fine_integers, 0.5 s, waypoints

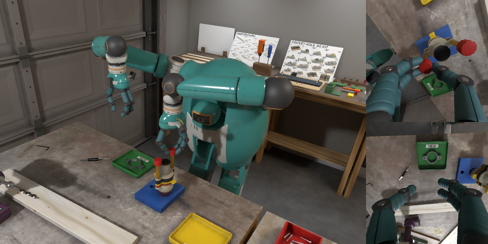R 414 -217 263, 0 -1 -100, -1 100 -1, 41, tips 0 -30 145, 12 29 146, -12 29 146. L 417 27 186, 0 0 -100, 85 -52 0, 13, tips 0 15 144, 12 -15 145, -12 -15 145. Base. Camera 1100 511 721, -75 -48 -45, -56 83 4
41421,-21688,26297,-131,31399,-144,4124,0,-2970,14535,1152,2864,14640,-1151,2864,14640,41692,2734,18555,-27374,-15408,0,1306,0,1512,14403,1151,-1514,14538,-1152,-1495,14529,0,0,0

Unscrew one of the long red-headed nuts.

41380,-21658,26327,30,31415,13,4227,0,-3002,14542,1152,2901,14648,-1152,2901,14648,41633,3065,18753,-14234,-27999,18,22,0,-2187,11860,1152,1627,12856,-1151,1490,12879,-18,-36,1
